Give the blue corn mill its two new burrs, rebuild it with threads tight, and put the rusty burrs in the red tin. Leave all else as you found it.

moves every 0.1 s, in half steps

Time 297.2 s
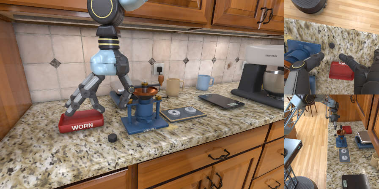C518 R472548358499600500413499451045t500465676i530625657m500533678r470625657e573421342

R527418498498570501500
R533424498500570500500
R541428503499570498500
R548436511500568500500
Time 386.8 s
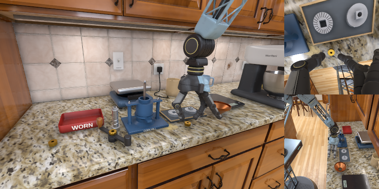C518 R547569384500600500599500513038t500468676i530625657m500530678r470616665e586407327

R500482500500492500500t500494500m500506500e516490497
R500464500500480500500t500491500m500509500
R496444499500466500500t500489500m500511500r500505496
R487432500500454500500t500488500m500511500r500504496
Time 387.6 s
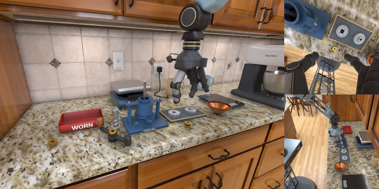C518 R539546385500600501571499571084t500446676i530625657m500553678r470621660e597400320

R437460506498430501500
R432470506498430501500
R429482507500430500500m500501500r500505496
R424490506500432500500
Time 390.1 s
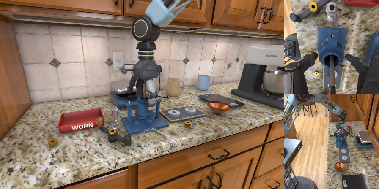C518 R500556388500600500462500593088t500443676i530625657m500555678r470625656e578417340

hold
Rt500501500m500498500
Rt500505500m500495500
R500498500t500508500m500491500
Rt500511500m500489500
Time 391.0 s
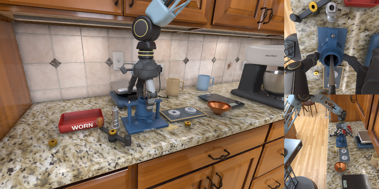C518 R499556388500600500462500593068t500452676i530621660m500544678r470621660e578417340

Rt500532492i500492506m500453484r500492506
R500492500i500492506m500455485r500492506
R500482500t500528494i500492506m500459488r500492506
R500466500t500526495i500492505m500461489r500492505
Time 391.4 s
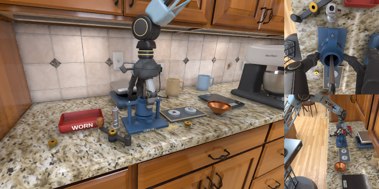C518 R499555388500600500462500593067t500453675i530612667m500544678r470612667e579416339

R502450499t500524495i500492505m500463490r500492505
R502430499i500493504m500464490r500492505
R500412500t500523496i500493504m500465491r500492505
R500398500i500494503
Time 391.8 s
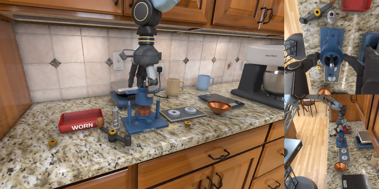C518 R499541388500600501462499593067t500453675i530603673m500544678r470603673e583411335

R500394500i500495502m500466491r500497501
R499400498i500496502r500499500
R499412498t500522496i500496502r500499500
R492432494r500497501
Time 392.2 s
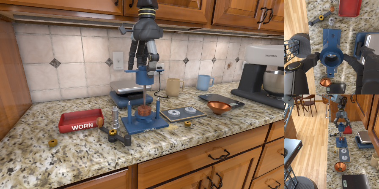C518 R499520388500600501462499593067t500453675i530597675m500544678r470599675e589406329

R483452487
R466472473r500497501
R453490459
R439510449
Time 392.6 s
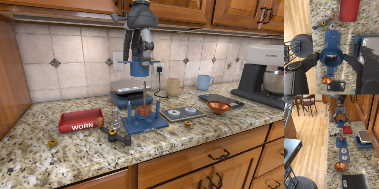C518 R494514384500600501462499593067t500453675i530595676m500544678r470595676e587406327

R428524442
R423538439
R425546439498500501500
R427552440e448532509
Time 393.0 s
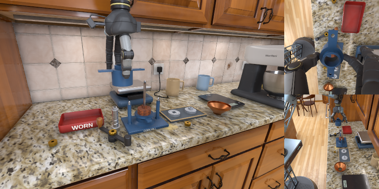C518 R477522370501600500462500593067t500453675i530595676m500544678r470595676e576411327

R429554444
R431560445
R433564444
R436566446
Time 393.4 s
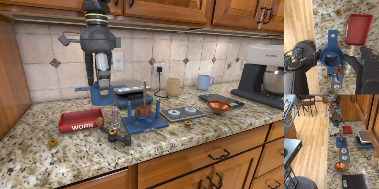C518 R462534358501600500462501593067t500453675i530595676m500544678r470595676e564419327

R439570449
R442574452
R445576455
R454576463
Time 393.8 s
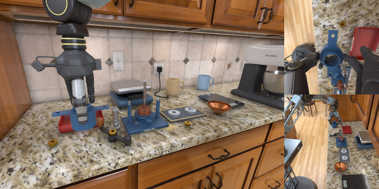C518 R450550348501600500462501593067t500453675i530595676m500544678r470595676e551429326

R465574470
R477562480
R488550489
R497536497
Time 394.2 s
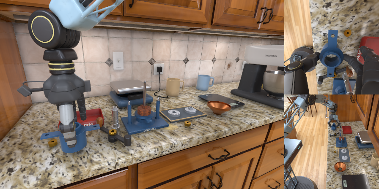C518 R444564343501600500462501593067t500453675i530595676m500544678r470595676e543437325

R500524500
R501514502
R502510499
hold
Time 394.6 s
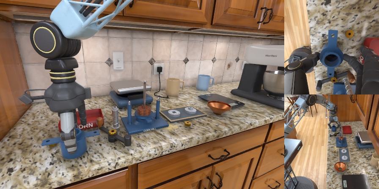C518 R444569343500600500462500593067t500453675i530595676m500544678r470595676e541439326

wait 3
R501500502t500511498m500482497
Rt500501500m500499500
Rt500499500m500501500
hold
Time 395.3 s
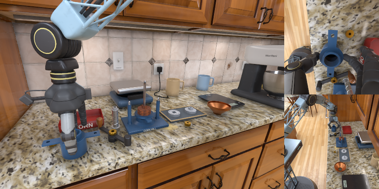C518 R444569343500600500462500593071t500451676i530595676m500545678r470595676e541439326

Rt500500499m500501500
Rt500499500
Rt500496500i500502499m500505500r500502499
Rt500491500i500515492m500509500r500515492
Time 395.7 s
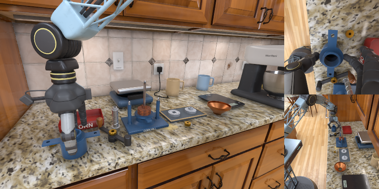C518 R444569343500600500462500593074t500450675i530595676m500547678r470595676e541439326

Rt500490500i500517490m500510500r500517491
Rt500494500i500516490m500506500r500516490
Rt500498500i500514490r500515489
Ri500513490r500513490
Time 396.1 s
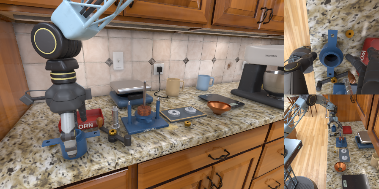C518 R444569343500600500462500593091t500441676i530615665m500555678r470614665e541439326

Rt500501500r500509493
R502494499i500505495r500505496
R502486499i500503498r500503498
R502472499
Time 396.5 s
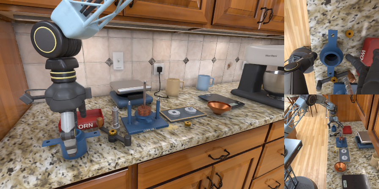C518 R444568343500600500462500593090t500442676i530623658m500555678r470624657e542438326

R500462500
R500456500
R500458500
R502468499
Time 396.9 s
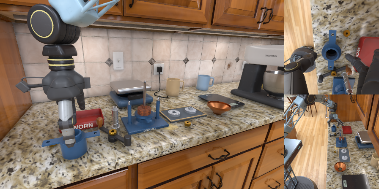C518 R444559343500600500462500593090t500442676i530625657m500555678r470625657e544435325

hold
hold
hold
Rt500498501m500502501
Rt500490503m500510502
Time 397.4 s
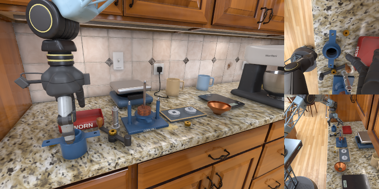C518 R444558343500600500462500593091t500442676i530625657m500556678r470625657e545434324

Rt500481503m500522502
Rt500472501m500528500
Rt500475498m500525498
Rt500482497
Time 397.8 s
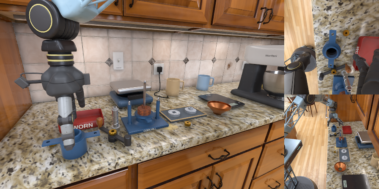C518 R444558343500600500462500593145t500416678i530625657m500585679r470625657e545434324

hold
Rt500496499
hold
R501496502t500503500m500496500
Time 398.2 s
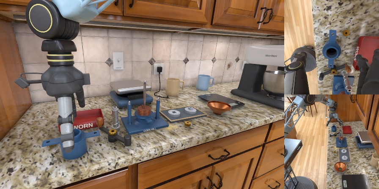C518 R444558343500600500462500593152t500407676i530625657m500591678r470625657e545434324

R501490502t500507500m500493500
R503484503499502503500t500510500m500490500
R508480504t500510499m500490499
R511476507499500504500t500509499m500490499
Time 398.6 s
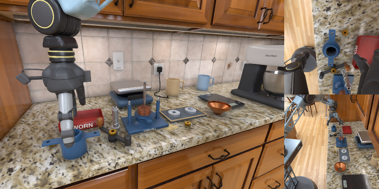C518 R445555344499600499463500593139t500417676i530625657m500580678r470625657e546433325

R514474510497498505500t500508500m500490500
R520474515496500508500t500507500m500490500
R526474521496500508500t500507500m500489500
R533476525497500509500t500507499m500488500
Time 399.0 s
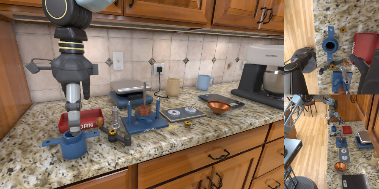C518 R448550347494600498463500593118t500426676i530625657m500567678r470625657e553427326

R537476528495500510500t500507499m500488500e552470525
R540478531494500513500t500507499m500489500
R541480535494500513500t500508500m500489500
R540484533494500513500t500509500m500489498
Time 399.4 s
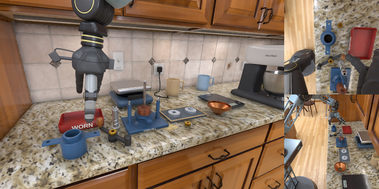C518 R456545353486599494463500593096t500434676i530625657m500553678r470625657e564421331

R540486533494500513500t500509500m500488493
R543488534494500515500t500510500m500489489
R545490535494500515500t500510500m500494492
R545492534492500515500t500509500m500498495
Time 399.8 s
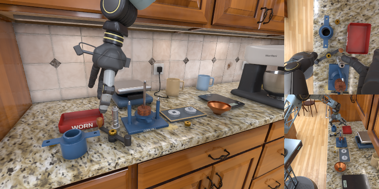C518 R464543360476597490462500593071t500444676i530625657m500539668r470625657e576416336

R543492534492500515500t500509496
R543494534492500515500t500510491
R543494534492500515500t500508495m500496499
R544496536492500515500t500511502i500495504m500485496r500497503
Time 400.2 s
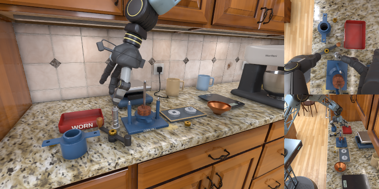C518 R472542366466593486462500593061t500455671i530625657m500539666r470625657e588414342

R544500536492500515500t500501497i500500499m500500501r500499500
R543500534492500515500t500503496i500500499m500499500
R543502534492500515500t500497495i500503498m500508502r500502498
R545504534494500513500t500498496m500505501
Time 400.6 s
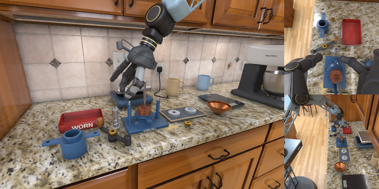C518 R482541374455588481462500593051t500461667i530624657m500535666r470624657e600414350

R544506536494500513500t500498498
R543510534494500513500
R543512534494500513500
R540514533494500513500
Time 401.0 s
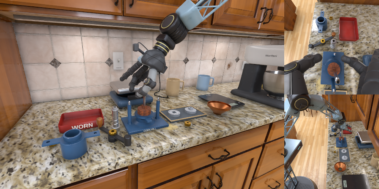C518 R491543381448582478462500593056t500459665i530625657m500539667r470625657e612417359

R535516529493500511500
R530520526495500510500
R526522521496500508500
R522522516497500505500
